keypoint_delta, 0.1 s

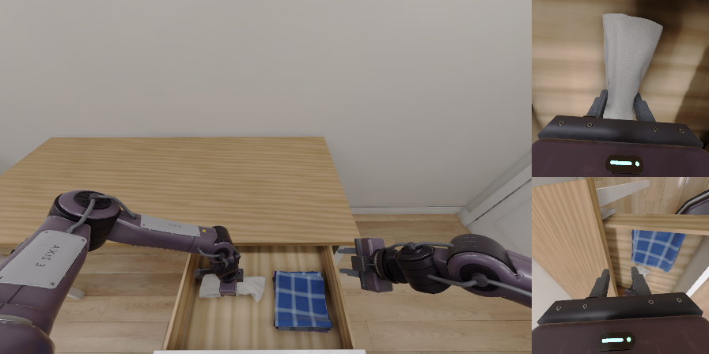R 214 551 222, -34 85 40, 0 42 -91, 38. L -120 786 230, 0 100 0, -1 0 100, 45. Base. Head 0 45. Camera 1482, 0 71 70, 100 0 0

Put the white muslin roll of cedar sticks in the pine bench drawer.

R500500500 L500500500499501515500501485 B500500500 E500500
